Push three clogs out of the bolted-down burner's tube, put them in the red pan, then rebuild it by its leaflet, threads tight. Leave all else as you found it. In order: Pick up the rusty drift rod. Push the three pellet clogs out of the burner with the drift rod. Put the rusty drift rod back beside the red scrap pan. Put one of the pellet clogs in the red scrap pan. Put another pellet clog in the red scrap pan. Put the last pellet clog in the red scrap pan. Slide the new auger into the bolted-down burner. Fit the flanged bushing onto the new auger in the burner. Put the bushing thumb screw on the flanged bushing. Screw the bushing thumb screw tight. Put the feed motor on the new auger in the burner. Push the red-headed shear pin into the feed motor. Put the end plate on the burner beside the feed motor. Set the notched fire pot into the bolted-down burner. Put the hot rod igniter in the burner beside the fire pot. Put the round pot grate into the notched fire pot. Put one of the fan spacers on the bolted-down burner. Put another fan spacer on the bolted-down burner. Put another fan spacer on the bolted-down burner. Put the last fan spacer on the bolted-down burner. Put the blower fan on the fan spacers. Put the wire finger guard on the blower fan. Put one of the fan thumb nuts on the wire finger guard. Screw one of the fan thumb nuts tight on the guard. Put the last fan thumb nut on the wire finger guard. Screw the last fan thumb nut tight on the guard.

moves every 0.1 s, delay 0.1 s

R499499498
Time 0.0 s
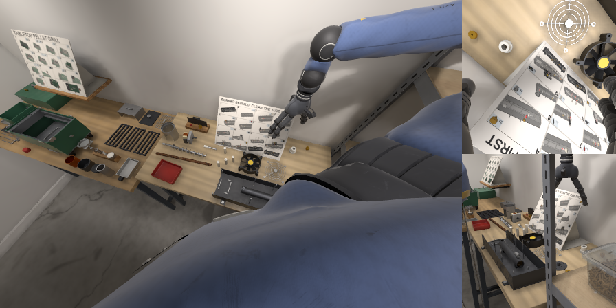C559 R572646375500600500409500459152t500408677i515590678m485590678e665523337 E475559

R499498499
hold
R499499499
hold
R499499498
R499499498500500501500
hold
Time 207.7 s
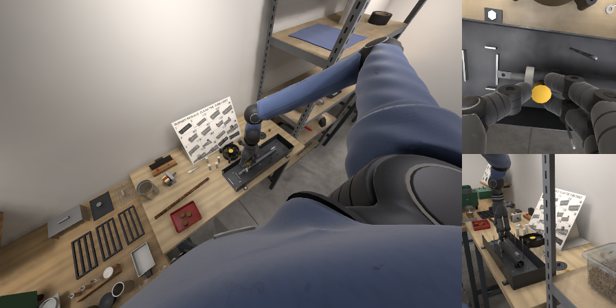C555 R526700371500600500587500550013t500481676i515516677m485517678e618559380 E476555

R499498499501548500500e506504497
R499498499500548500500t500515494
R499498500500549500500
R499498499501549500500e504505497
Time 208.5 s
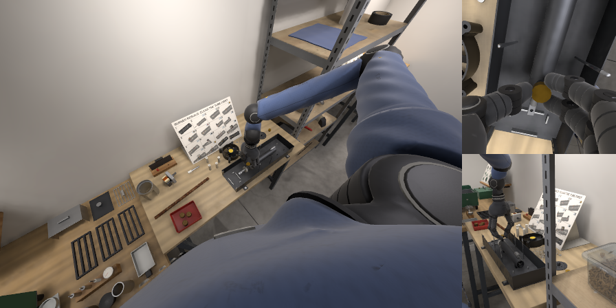C555 R526700372501600500560500420012t500481676i515516677m485516678e621563378 E476555

R500498499501548500500e507504496
R499498499500549500500
R499498499500549500500e505503497
R500498499501548500500
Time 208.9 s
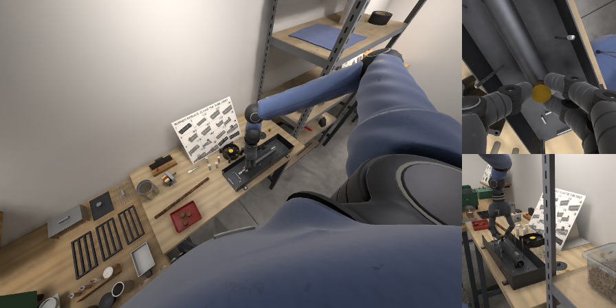C555 R527700372501600500492500400012t500481676i515516677m485516677e622565377 E476555

R499498499501548500500
R499498498501549500500e507505496
R499498498501549500500
R499498498500548500500e504503497
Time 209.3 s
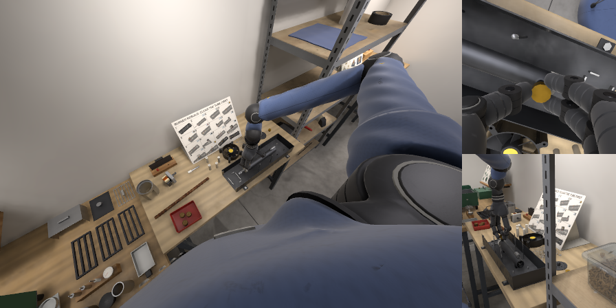C555 R527700372501600501428501431012t500481676i515516677m485516677e623567376 E476555

R499498498500548500500
R499498498501549500500
R499498498501549500500e504503497
R499498498500549500500
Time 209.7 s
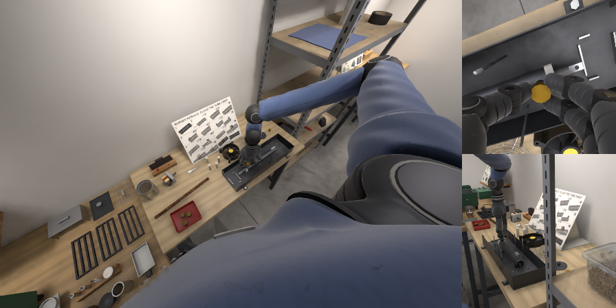C555 R527700371501600501400501495012t500481676i515515677m485516677e624569375 E476555

R499498498500548500500
R499498498501548500500e505503497
R498498498501549500500
R498498498500549500500
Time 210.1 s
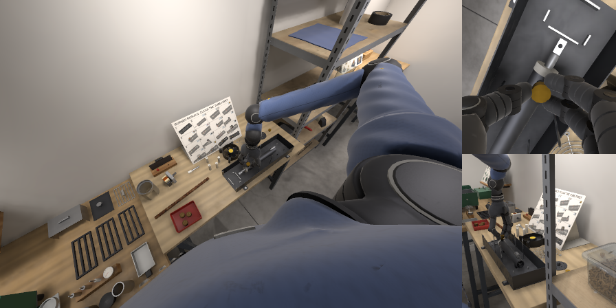C555 R527700371501600501417500555012t500481676i515515677m485516677e625570375 E476555

R498498498500548501500e505503496
R498499498501548500500
R498498498501539500500
R499498499500521500500
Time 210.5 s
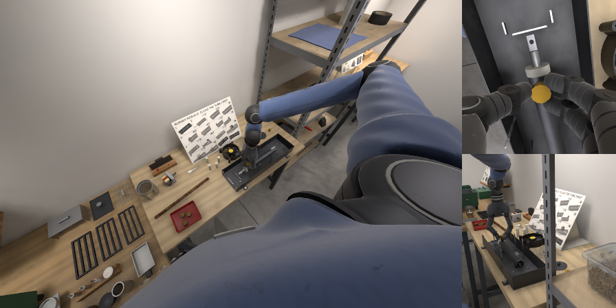C555 R527700371501600501473500596012t500481676i515515677m485516677e625572375 E476555

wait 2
Rt500513495i500491497m500490496
Rt500505498i500497499m500496499
Rt500499500i500501500m500501500
Rt500498500i500502500m500502500
Rt500497500i500503500m500503500
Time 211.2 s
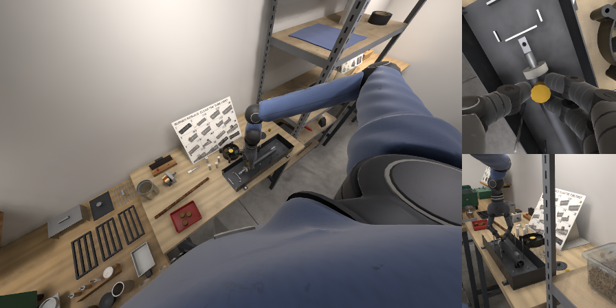C555 R527700371500600500483500599016t500479676i515517677m485517678e625573374 E476555

R499499498t500496500i500504500m500504500
Rt500494500i500507500m500508500
Rt500496500m500508500
Ri500505501m500506500
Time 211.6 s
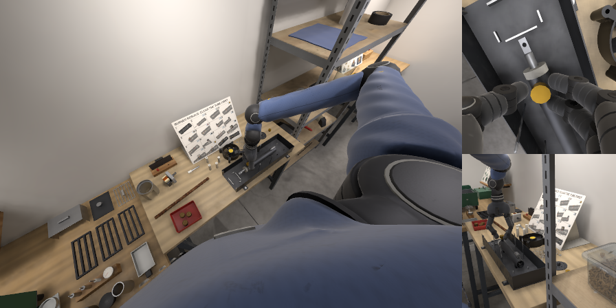C555 R527700371500600500483500599027t500473677i515523677m485524678e625573374 E476555

Rm500502500
R500498499500498500500
R500498499500482500500
R500498499500464500500e501495500
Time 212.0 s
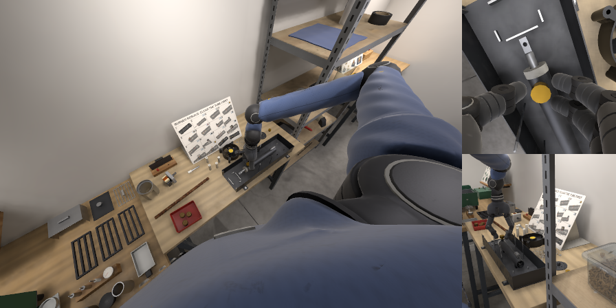C555 R527700371500600500473500596030t500473676i515525678m485526678e626573374 E476555

R500498499500454500500
R500498499500451500500
R500499499500451500500e501495500
R500499500500452500500
